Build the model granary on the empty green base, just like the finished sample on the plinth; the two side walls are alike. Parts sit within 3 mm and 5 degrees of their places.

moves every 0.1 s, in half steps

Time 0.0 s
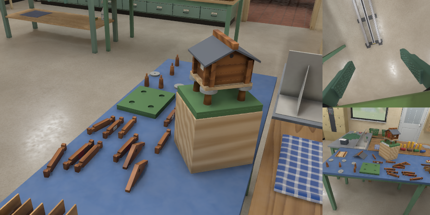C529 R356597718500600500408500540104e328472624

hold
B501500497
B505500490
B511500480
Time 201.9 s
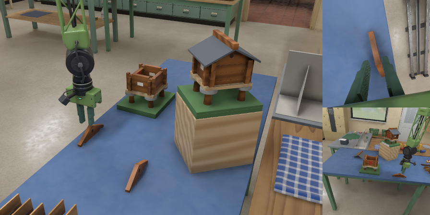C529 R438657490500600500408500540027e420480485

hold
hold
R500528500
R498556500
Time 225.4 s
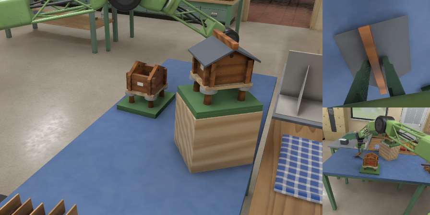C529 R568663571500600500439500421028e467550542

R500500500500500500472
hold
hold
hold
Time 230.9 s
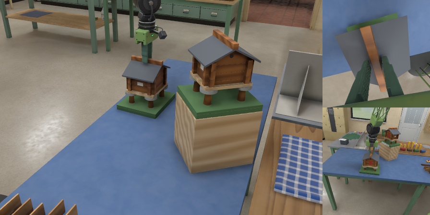C529 R488625558500600500458500409026e427466537

R500472500
R492450497
R481434493
R471424490500500500520
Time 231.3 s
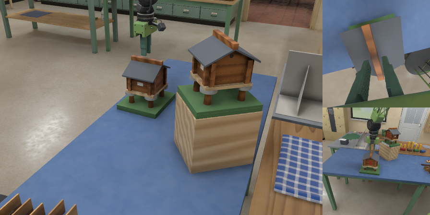C529 R486615557501600500458500409026e421459535

R459422487
R453426485500500500534
R451430483
R455440485
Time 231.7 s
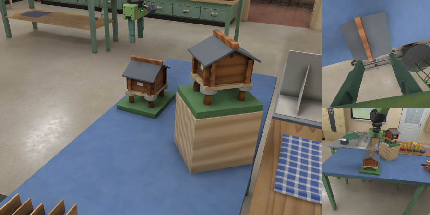C529 R477599554501600500458501409060e407446530

R465454488
R479474493
R492490499
hold
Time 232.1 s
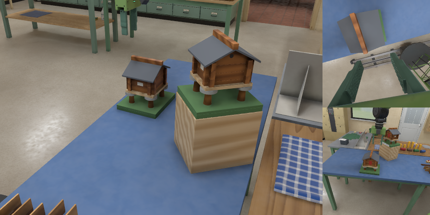C529 R472592552501600500458501409060e401441528

hold
hold
hold
hold
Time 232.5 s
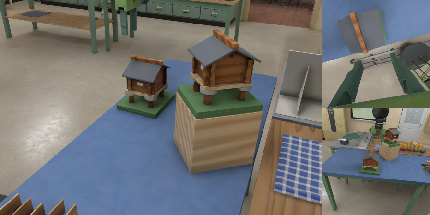C529 R472592552501600500458500409060e401441528

hold
hold
hold
hold
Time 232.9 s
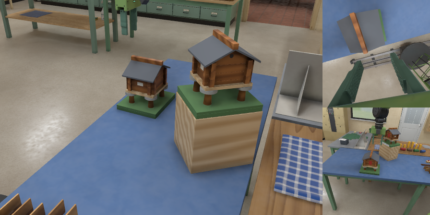C529 R472592552501600500458500409060e401441528

done
